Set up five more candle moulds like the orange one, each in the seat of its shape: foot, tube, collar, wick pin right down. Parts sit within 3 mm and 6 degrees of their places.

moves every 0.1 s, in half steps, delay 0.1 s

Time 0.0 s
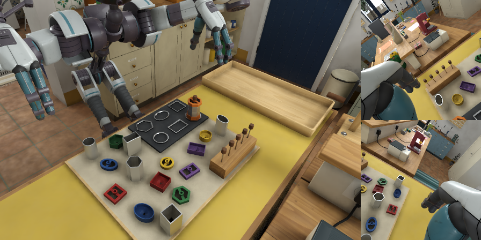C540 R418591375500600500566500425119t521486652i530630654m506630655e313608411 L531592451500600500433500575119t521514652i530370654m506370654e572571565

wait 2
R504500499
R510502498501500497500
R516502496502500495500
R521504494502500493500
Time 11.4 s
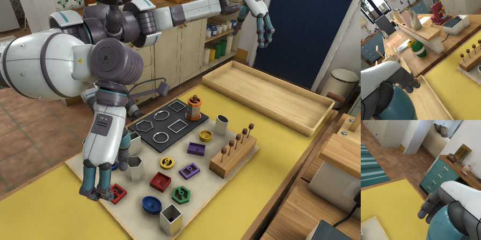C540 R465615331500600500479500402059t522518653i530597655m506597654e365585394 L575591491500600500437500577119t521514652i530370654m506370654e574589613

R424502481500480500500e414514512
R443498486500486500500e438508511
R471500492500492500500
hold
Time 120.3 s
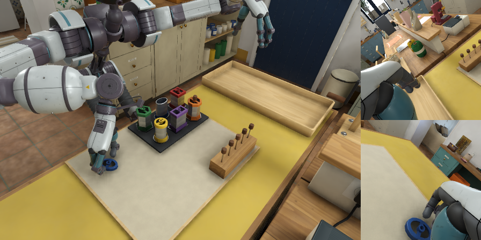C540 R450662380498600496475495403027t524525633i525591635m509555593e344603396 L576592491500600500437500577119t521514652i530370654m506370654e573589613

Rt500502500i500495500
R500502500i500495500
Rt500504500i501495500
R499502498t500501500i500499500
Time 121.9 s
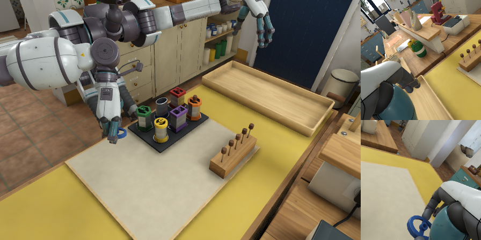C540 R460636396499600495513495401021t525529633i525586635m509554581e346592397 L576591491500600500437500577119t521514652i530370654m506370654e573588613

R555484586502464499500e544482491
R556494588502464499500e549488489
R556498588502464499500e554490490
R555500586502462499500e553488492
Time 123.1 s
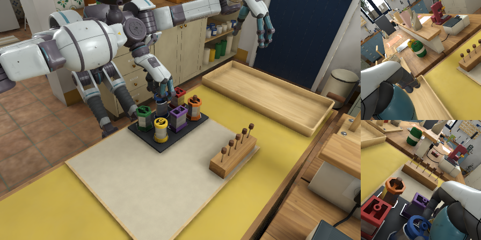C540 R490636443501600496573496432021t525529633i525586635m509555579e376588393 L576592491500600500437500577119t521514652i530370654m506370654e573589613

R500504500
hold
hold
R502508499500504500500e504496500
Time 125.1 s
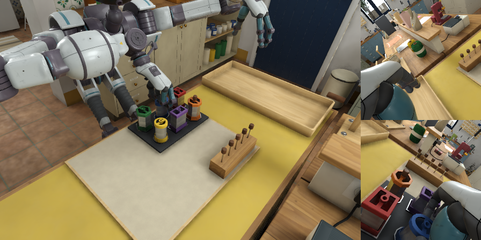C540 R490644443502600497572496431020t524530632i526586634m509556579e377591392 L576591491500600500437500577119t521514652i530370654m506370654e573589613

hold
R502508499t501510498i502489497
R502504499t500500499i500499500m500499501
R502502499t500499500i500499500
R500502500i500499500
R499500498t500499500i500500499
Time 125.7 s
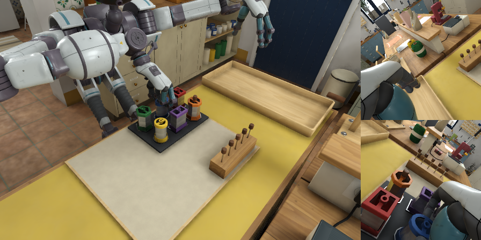C540 R490644443502600497573496431022t524529632i525587634m509555580e377591392 L576592491500600500437500577119t521514652i530370654m506370654e573589613

R499494498t500499500
R500474500t499495501i499504500
R503454497t500494502i499505501m500499506e498468507
R517440478500494500500t500495502i499506502m500499509
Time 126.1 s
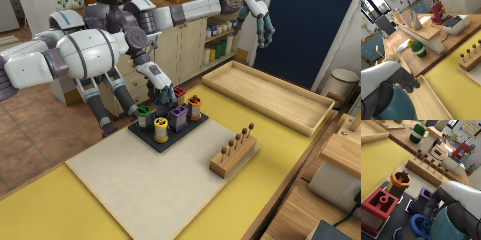C540 R490640443502600497573496431026t524526633i525590634m509555580e377588392 L576592491500600500437500577119t521514652i530370654m506370654e573589613

R534442456500488500500t500499501i499502502m500499509
R553464432500484500500i500500501m500500507
R566488416500482500500t500501500e501512497
R572502410500480500500e507520495
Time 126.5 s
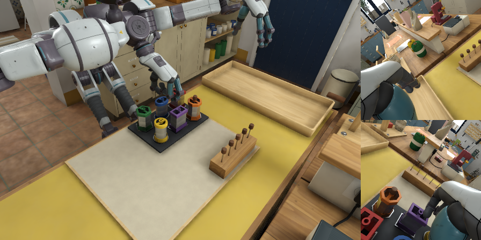C540 R500631430501600497579497439030t524523634i524593636m509554591e376587393 L576591491500600500437500577119t521514652i530370654m506370654e573589613

R572502410499478498500m500501501e511520496
R570500410501478497500e518518497
R570500410501480497500e525516497
R572502410499480496500e531520496
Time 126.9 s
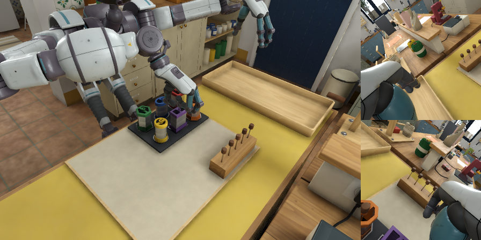C540 R513631414501600498587498451030t524523634i524593636m509555592e381591392 L576592491500600500437500577119t521514652i530370654m506370654e573589613

R574502409499480496500e540522497
R572504410499480498500e547520499
R572502410499480498500e552516501
R572502410499480496500e559518503
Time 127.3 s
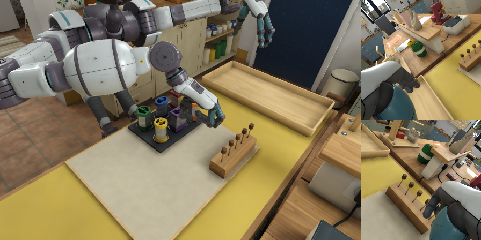C540 R530631393502600498594498466030t524523634i524593636m509555592e391594392 L576591491500600500437500577119t521514652i530370654m506370654e573588613

R569504413499480496500e564516505
R556510429499484498500
R540516450499488498500
R520514475
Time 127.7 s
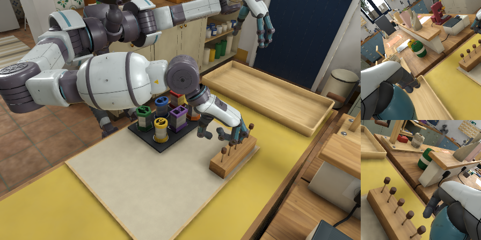C540 R542633378503600499597497477030t524523634i524593636m509555592e403598393 L576592491500600501437500577119t521514652i530370654m506370654e573588613

R505506491497498499500
hold
hold
R501514502t500501499i500498499
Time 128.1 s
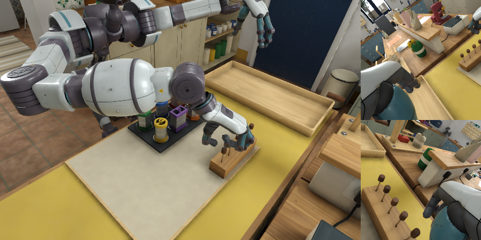C540 R543633377503600498598497478030t524523634i524593636m509555592e403598393 L576591491500600500437500577119t521514652i530370654m506370654e573588613

R503528501t501505499i501495499
R502534499
R500526500i500495500
R498514501t500503500i500495500
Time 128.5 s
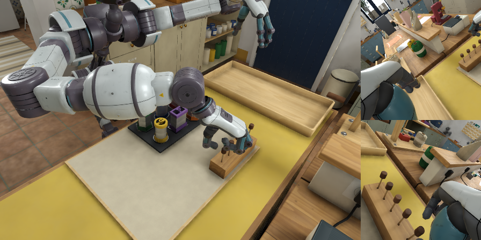C540 R543639377503600498598496478023t524528633i525588635m509555592e403601393 L576592491500600500437500577119t521514652i530370654m506370654e573588613

Rt500503500i501495500
R500500500t500503500i501495500
Rt500503500i501495500
Rt500503500i500495500
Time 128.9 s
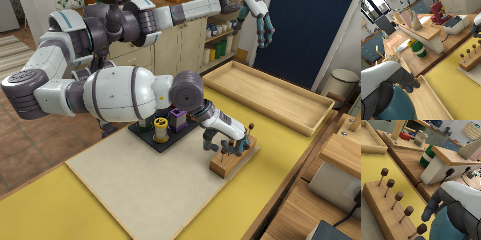C540 R543639377503600498598496478017t524531633i526582635m509555592e403602393 L576591491500600500437500577119t521514652i530370654m506370654e573588613

Rt500503500i500495500
Rt500503500i501495500
Rt500504500i501495500
Rt500504500i501495500
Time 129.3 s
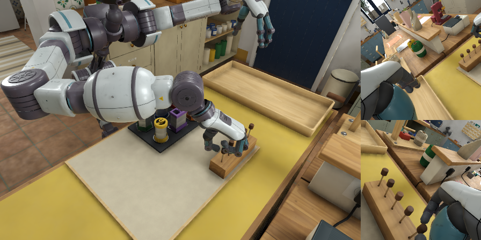C540 R543639377503600498598496478010t525535634i527576635m509555592e403602393 L576592491500600500437500577119t521514652i530370654m506370654e573588613

Rt499504500i500495500
Rt499503500i500495500
R500498500t500499500i500499500
R500486500t501503498i501497498m500500499
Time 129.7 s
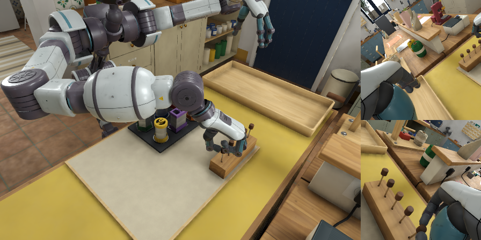C540 R543639377503600498598496478004t524538634i527571636m509555592e403602393 L576592491500600500437500577119t521514652i530370654m506370654e573588613

R500472500t501507496i501494496m500499496e501482502
R500448500t501511495i501491495e501468504
R498428501498498501500t501509496m500500496
R487408510t502511497i502490496m500500496
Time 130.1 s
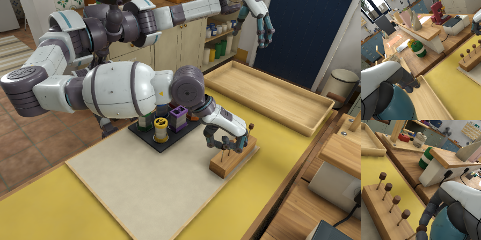C540 R543630377503600498598496479002t524540632i527570635m509554588e404596393 L576592491500600501437500577119t521514652i530370654m506370654e573589613

R469404521500500500500m500500496
R446418536m500500496e454460497
R423442550m500500496e429468495
R409468557e414486493
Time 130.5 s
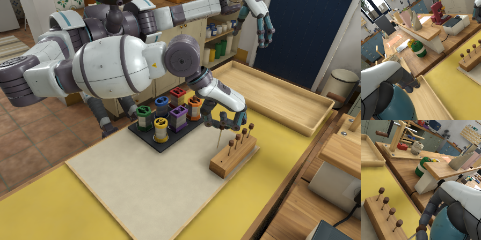C540 R535614382503600497598496479001t524540633i528570636m509554584e395589393 L576592491500600500437500577119t521514652i530370654m506370654e573588613

R406488561m500500496e410496495
R406498561e409502497
R404500561e410502501
R403502564m500502499e412502505
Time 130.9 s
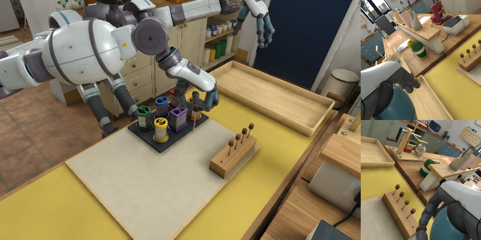C540 R513611396504600497598495478001t524540633i528570636m509554579e375589392 L576592491500600500437500577119t521514652i530370654m506370654e573589613

R404500563e415504508
R414502555e424508508
R429506545e437504510
R457510528e462504506
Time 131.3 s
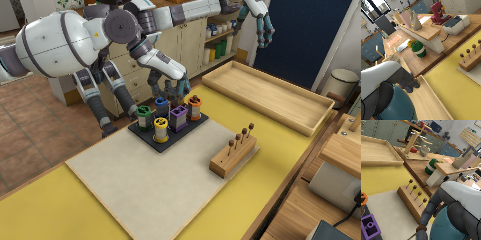C540 R497611407504600497598495478002t524540633i528570636m509556579e359589394 L576591491500600500437500577119t521514652i530370654m506370654e573588613

R480514514503500503500
R495512504
hold
R500502500
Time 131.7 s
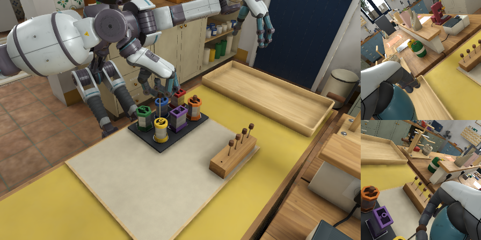C540 R493613410503600498598497478002t524540633i528570636m509556579e356590394 L576592491500600500437500577119t521514652i530370654m506370654e573589613

hold
hold
R502502499499500496500
R504506499496500495500
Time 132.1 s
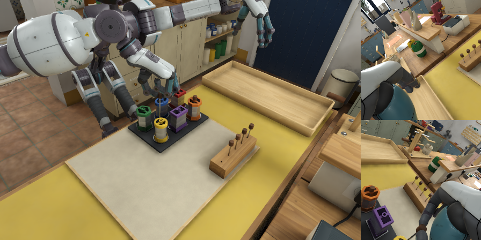C540 R493613410504600498598496478002t524540633i528570636m509556579e356591394 L576592491500600500437500577119t521514652i530370654m506370654e573589613

R501508497
R499508498499500498500
R500510500
R500516500
